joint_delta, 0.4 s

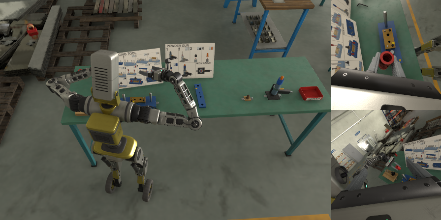R joints 25 79 28 130 -41 59 11, 289 -182 501, 37 91 -20, 83 -42 -36, 110. L joints 69 62 -68 125 97 -59 140, 387 106 196, 15 -64 -75, -97 5 -23, 31. Torso joints 469. Base. Camera -762 -533 1518, 60 14 -79, 22 -98 -1

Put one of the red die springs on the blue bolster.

L487502486536482603666490
